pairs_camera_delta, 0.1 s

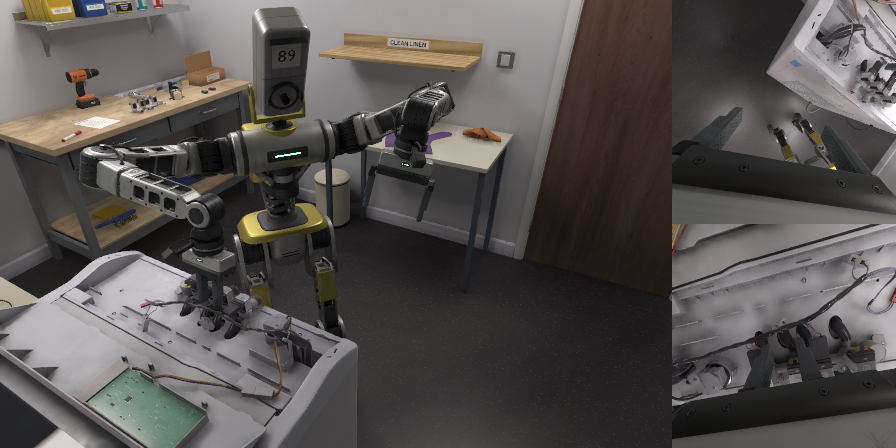R -275 166 995, -6 92 38, -86 -24 45, 31. L 125 -34 998, -21 91 35, -96 -26 8, 110. Base. Camera 726, -2 -86 -52

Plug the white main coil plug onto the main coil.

R: position x=-1 y=+5 z=+4 rotation rx=-7.1 ry=-1.8 rz=+3.2 | L: position x=+0 y=+0 z=+0
